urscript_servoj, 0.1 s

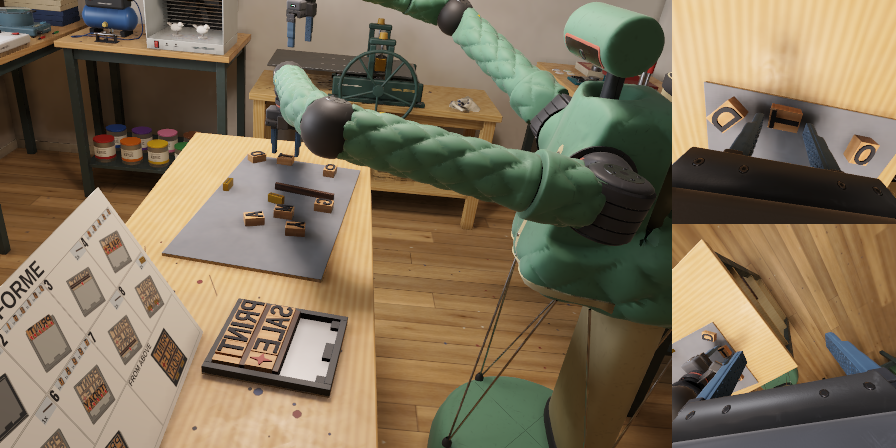R joints 124 52 -110 76 -72 101 -145, 857 -500 300, 0 0 -100, -22 -98 0, 110. L joints 99 5 -98 77 100 -85 -21, 816 -207 49, 0 0 -100, -100 3 0, 55. Torso joints 527. Base. Camera 456 1272 652, 11 -87 -48, -98 -17 8
servoj([2.1563, 0.9036, -1.9189, 1.3217, -1.2646, 1.7706, -2.5313]) # right
rq_move(0) # right
servoj([1.7352, 0.0922, -1.7089, 1.3484, 1.7455, -1.4808, -0.3584]) # left
rq_move(126) # left
set_torso([0.527])
set_base([0.000, 0.000, 0.0000])

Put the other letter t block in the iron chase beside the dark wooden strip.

servoj([1.7279, 0.0915, -1.7109, 1.3499, 1.7387, -1.4756, -0.3560]) # left
set_base([0.000, 0.000, -0.0002])
